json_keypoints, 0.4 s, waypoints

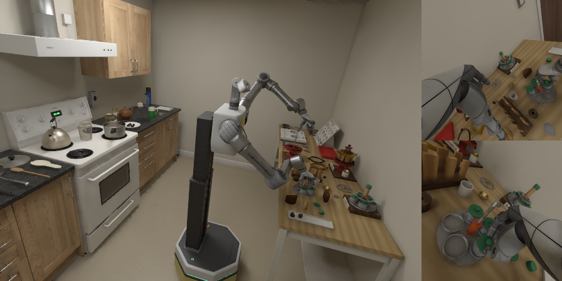R 635 146 909, 1 -1 -100, 97 26 1, 23, tips 15 30 134, 26 68 135, 7 70 135, -11 46 63. L 589 392 1243, 0 0 -100, -96 29 0, 74, tips 9 10 133, 17 -112 134, 6 -47 80, -11 -43 71. Base. Camera 268 -1415 1772, -22 90 -37, 96 27 9
{"right": {"points": [633.2, 146.7, 1028.9, 613.6, 140.2, 908.8, 655.5, 151.5, 909.2], "thumb": [15.1, 29.5, 133.9], "index": [25.9, 68.4, 134.8], "middle": [7.0, 69.7, 135.1], "ring": [-10.7, 45.7, 63.3]}, "left": {"points": [589.8, 392.0, 1363.1, 544.8, 405.5, 1243.2, 634.2, 378.2, 1243.0], "thumb": [8.7, 10.1, 133.0], "index": [16.6, -112.1, 134.3], "middle": [6.3, -47.2, 80.2], "ring": [-11.0, -43.1, 71.4]}, "base": [0.0, 0.0, 0.000]}

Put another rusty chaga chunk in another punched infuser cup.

{"right": {"points": [623.9, 28.0, 1113.8, 599.6, 20.4, 993.6, 650.2, 34.5, 993.9], "thumb": [14.4, 25.9, 133.9], "index": [25.4, 75.4, 135.3], "middle": [7.0, 75.2, 135.5], "ring": [-10.7, 43.5, 71.0]}, "left": {"points": [590.0, 391.5, 1363.3, 544.7, 405.1, 1243.5, 634.3, 377.8, 1243.1], "thumb": [8.8, 9.9, 133.1], "index": [16.9, -112.4, 134.8], "middle": [6.4, -47.2, 80.6], "ring": [-11.0, -43.1, 71.3]}, "base": [-0.1, 0.0, 0.000]}
